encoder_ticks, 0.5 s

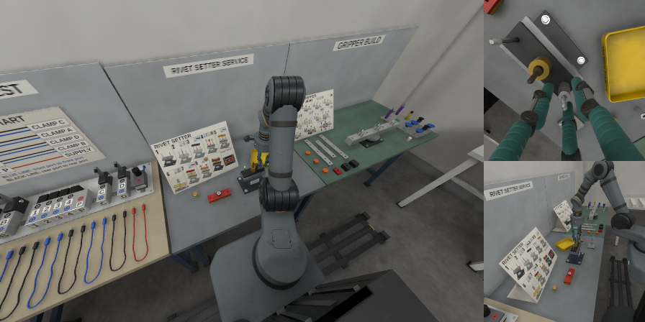R joints 26 -4 24 122 -10 39 57, 489 -186 148, 0 0 -100, 100 1 0, 33. Torso joints 792. Camera 12 138 823, 60 -26 -75, -40 -92 0
2342,2007,2325,3433,1936,2493,2696,33,792

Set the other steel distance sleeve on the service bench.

2342,2007,2325,3433,1936,2493,2696,9,792
